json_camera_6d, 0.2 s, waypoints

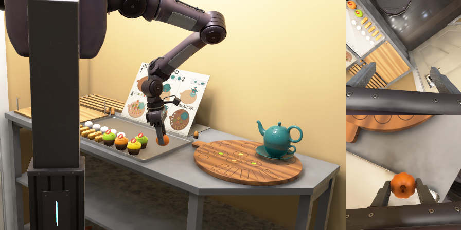R -41 94 1733, 18 95 25, -14 28 -95, 49. L -614 -488 1756, -6 96 29, -99 -1 -17, 110. Base. Camera 665, 5 -96 -29
{"right": {"position": [-0.041, 0.094, 1.733], "rotation": [0.973, -0.136, -0.188, -0.145, 0.278, -0.950], "gripper": 0.049}, "left": {"position": [-0.614, -0.488, 1.756], "rotation": [0.163, 0.292, -0.943, -0.985, -0.005, -0.172], "gripper": 0.110}, "base": [0.000, 0.000, 0.000]}

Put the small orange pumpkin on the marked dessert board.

{"right": {"position": [0.011, 0.088, 1.748], "rotation": [0.973, -0.136, -0.189, -0.145, 0.279, -0.949], "gripper": 0.043}, "left": {"position": [-0.613, -0.488, 1.756], "rotation": [0.163, 0.293, -0.942, -0.985, -0.005, -0.172], "gripper": 0.110}, "base": [0.000, 0.000, 0.000]}
